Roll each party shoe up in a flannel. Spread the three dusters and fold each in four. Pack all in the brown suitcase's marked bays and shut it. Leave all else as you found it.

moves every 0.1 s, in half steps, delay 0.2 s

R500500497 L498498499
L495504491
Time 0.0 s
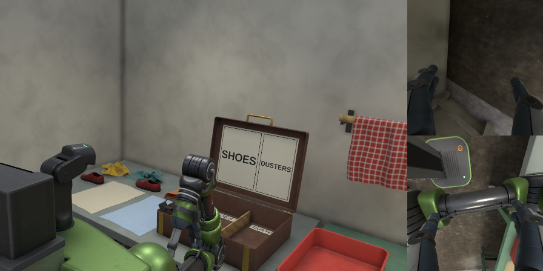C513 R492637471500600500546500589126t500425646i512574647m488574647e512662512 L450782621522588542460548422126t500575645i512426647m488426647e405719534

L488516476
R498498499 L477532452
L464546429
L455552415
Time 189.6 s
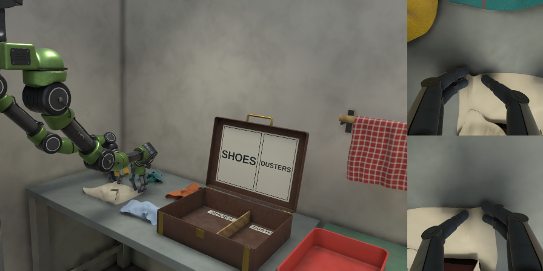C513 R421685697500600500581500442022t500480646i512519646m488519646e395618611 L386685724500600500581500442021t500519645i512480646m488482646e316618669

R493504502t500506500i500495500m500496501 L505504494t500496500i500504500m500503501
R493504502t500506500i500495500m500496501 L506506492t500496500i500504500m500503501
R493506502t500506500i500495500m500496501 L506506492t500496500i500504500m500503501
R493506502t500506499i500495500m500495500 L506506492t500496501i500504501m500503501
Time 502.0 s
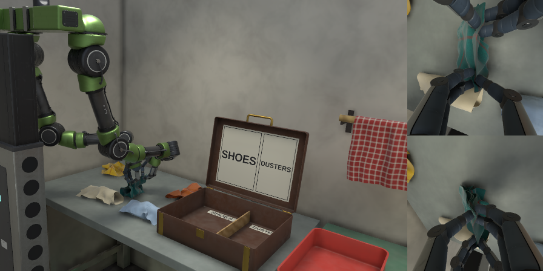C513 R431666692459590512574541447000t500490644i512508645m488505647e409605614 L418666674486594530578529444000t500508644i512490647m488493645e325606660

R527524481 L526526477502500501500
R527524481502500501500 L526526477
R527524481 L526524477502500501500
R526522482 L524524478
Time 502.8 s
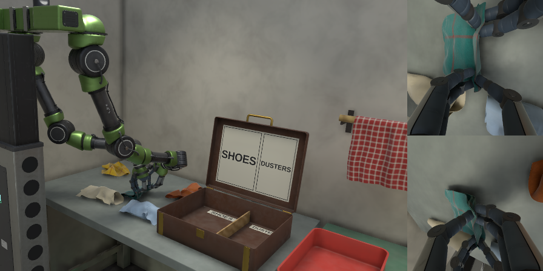C513 R441675685457589513573543448000t500490644i512508645m488505647e416603616 L427675667484593532577533445000t500508644i512490647m488493645e337602659

R525518484 L523520480500500503500
R523516483 L522518482
R522514484 L520514480
R519512485 L519512482
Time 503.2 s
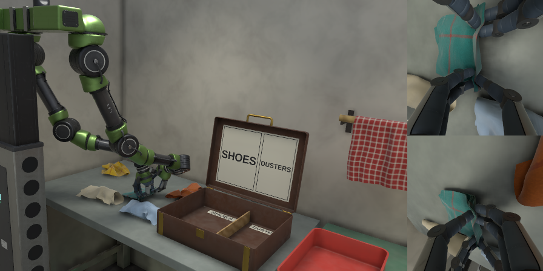C513 R445679682457589513573543447000t500490644i512508645m488505647e419601617 L431679664482592534576535445000t500508644i512490647m488493645e344599657

R518510486 L516510482
R518508486 L515510484
R517506488 L515508484
R515506491 L514506485
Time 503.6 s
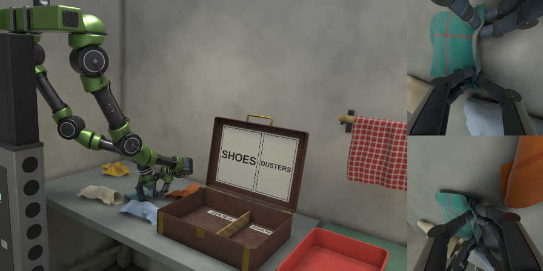C513 R449681679457589513573543447000t500490644i512508645m488505647e422600617 L435681661482592533576535445000t500508644i512490647m488493645e350595656

R509504495 L510504490
hold
hold
R500496500
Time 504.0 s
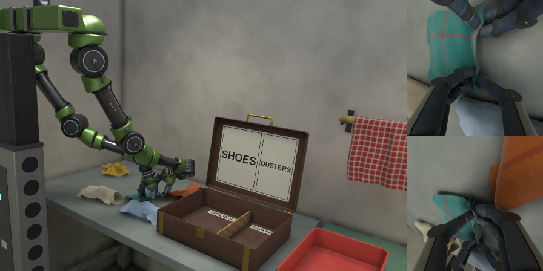C513 R451683677457589513573543448000t500490644i512508645m488505647e425599618 L438683659482593533576535445000t500508644i512490647m488493645e354592655

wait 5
Rt500509496i500496498m500490495 L496498499t500491496i500511495m500505498
Rt500503498i500502500m500498498 Lt500498498i500504497m500499499
Rt500493501i500510502m500510500 Lt500508501i500494499m500490501
Rt500487501i500514502m500517500 Lt500514502i500488500m500486502
Rt500486502i500513502m500518501 Lt500515502i500486501m500486502
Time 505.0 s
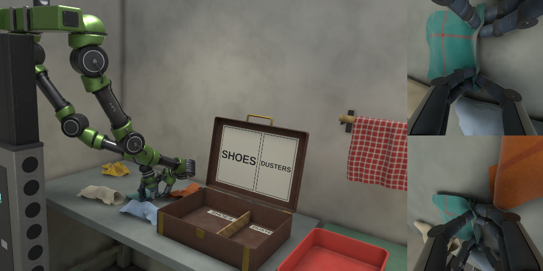C513 R451683677457589513573543447000t500490644i512508645m488505647e425599618 L438683659482593533576535445000t500509644i512491647m488493645e354592655

Rt500491501i500508501m500511500 Lt500510501i500490501m500491501
Ri500503500 Lt500504500i500496500m500496500
hold
hold
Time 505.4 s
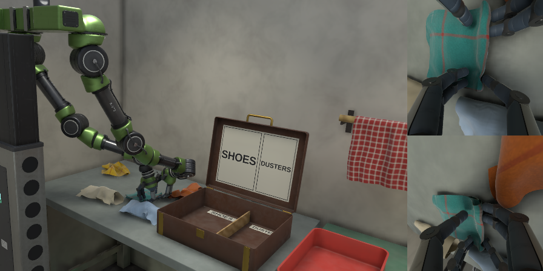C513 R452682677457589513573543447027t500477645i512521647m488521647e426599618 L438683659482593533576535445027t500523646i512479647m488479647e354592655

hold
Rt500501500
R497498500
R497496500 L498494499
R501490498 L499478494500500497500
R504480498 L499460492496500492500
R505468496500502497500 L494444495492500481500
R503458500498502493500 L484434505486502472500
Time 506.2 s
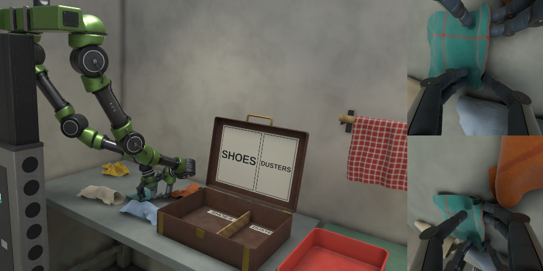C513 R452682677457589513573543447028t500477645i512522647m488522646e425599618 L438681659483593533576534445029t500523645i512478647m488478647e354593655

R497454500496502489500 L471428518484502468500
R492452504495502486500 L460426529484502468500
R488452506494502485500 L447432542491500475500
R487452507495502484500 L440438552495500484500
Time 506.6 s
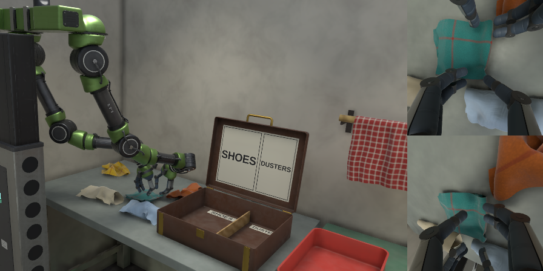C513 R453675677461591512575539446028t500477645i512522647m488522646e421601615 L436670659498597526580517442028t500523645i512478647m488478647e339601657

R485454509495502484500 L435444558500500490500
R481456511497502485500 L432446561502500491500
R480458513497502488500 L432446561502500491500
R478458516499502489500 L432446561502500491500
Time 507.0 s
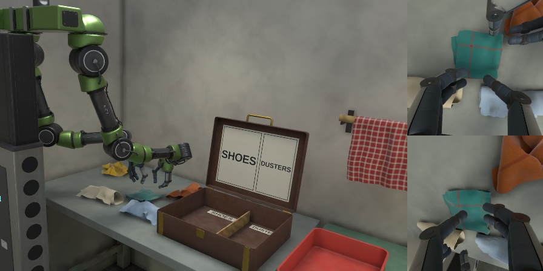C513 R451667679470595510577530444028t500477645i512522647m488522646e414604612 L426659668508597523581507442029t500523645i512478647m488478647e322606660

R477460517499500489500 L432446561502500494500
R475460516499500489500 L432448561502500494500
R475460516499500489500 L432448561502500494500
R476460514499502489500 L433452564502500494500
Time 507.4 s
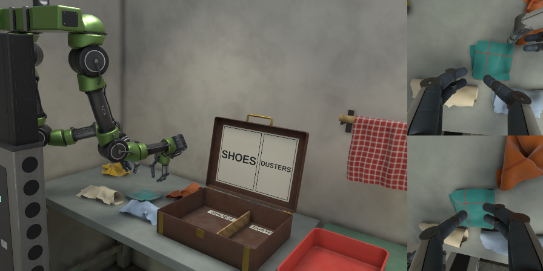C513 R448660681477597509579524443028t500477645i512522647m488522646e409605610 L415650679513596523581503442029t500523645i512478647m488478647e310608660

R477460517499502489500 L435464571502500494500
R477460517499502489500 L436478577504500495500
R475462516497502490500 L438494581
R474464518499500489500 L441502583504500498500
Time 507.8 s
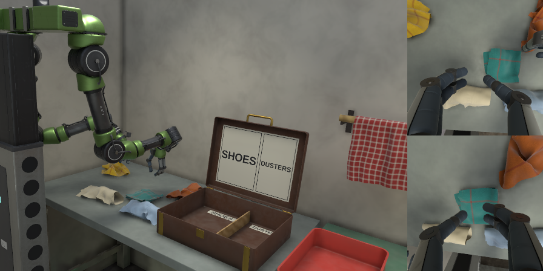C513 R444654684484598508580517442028t500477645i512522647m488522646e406606609 L404643691517596524581500441029t500523645i512478647m488478647e301609659

R473466519499500489500 L441508586
R470468522500500487500 L441508586
R467472523500502487500 L441508586503500500500
R466476524501502488500 L442508584503500500500
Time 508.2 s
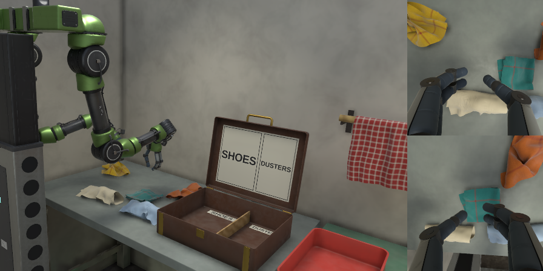C513 R440648688491599507580511442028t500477645i512522647m488522646e404607609 L393643706519595525581500441029t500523645i512478647m488478647e297609657

R465480526501500488500 L442508584504500498500
R465482526501500488500 L442508584
R464484527501500488500 L441508586
R465486526503500490500 L445508581503500500500
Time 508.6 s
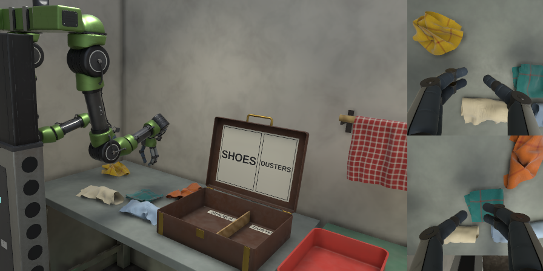C513 R434644692498600507581505441028t500477645i512522647m488522646e401607609 L383645721520594526581499441029t500523645i512478647m488478647e298609656

R471488521502500491500 L453506567
R478490516502500494500 L465504549503500500500
L481502528
hold
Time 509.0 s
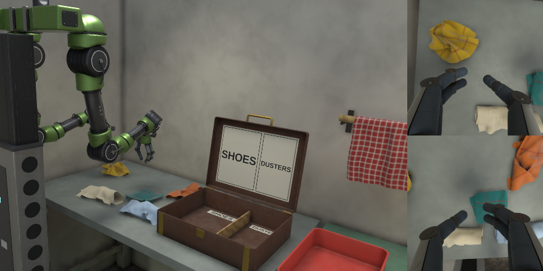C513 R429641697505600508581501441028t500477645i512522647m488522646e399607609 L374646734521594527581499441029t500523645i512478647m488478647e301609658

hold
L500498497
hold
hold
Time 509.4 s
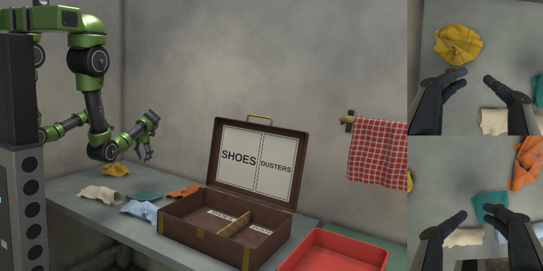C513 R428641697506600508581500441028t500477645i512522647m488522646e399607609 L373646737521594528581500441029t500523645i512478647m488478647e302609660

R494496508501494498500t500498500i500502500m500502500 L497494498t500502500i500498500m500498500
R487494517502484494500 L494490498503502500500t500504500i500496500m500496500
R478492531503472492500t500498500 L490484497504504498500
R472492539505464491500 L487478497504506498500
R470490545505458491500 L487474497504506498500
